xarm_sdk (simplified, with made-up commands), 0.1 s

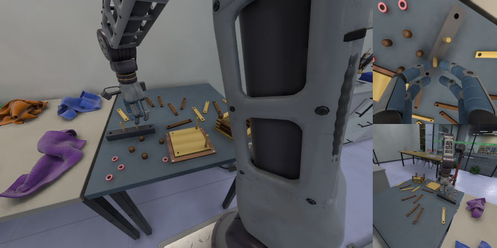R 782 201 78, 0 0 -100, 92 38 0, 17, tips 19 -16 147, 18 17 147, -18 16 147, -18 -17 146. Base. Head -20 39. Camera 330 161 375, 73 -27 -63, -34 -94 0
arm.set_servo_cartesian([781.6, 200.8, 78.0, -180.0, -0.1, 112.5])
arm.set_gripper_position(114)
arm.move_thumb(18.5, -16.0, 146.7)
arm.move_index(18.4, 16.9, 146.7)
arm.move_middle(-18.4, 16.3, 146.7)
arm.move_ring(-18.4, -17.0, 146.5)
base.move(0.0, 0.0, 0.0)
head.move(-20.1, 38.9)

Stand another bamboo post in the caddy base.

arm.set_servo_cartesian([781.6, 200.8, 69.0, -180.0, -0.1, 112.5])
arm.set_gripper_position(59)
arm.move_thumb(18.5, -11.0, 146.7)
arm.move_index(18.4, 11.9, 146.7)
arm.move_middle(-18.4, 11.3, 146.7)
arm.move_ring(-18.4, -12.0, 146.5)
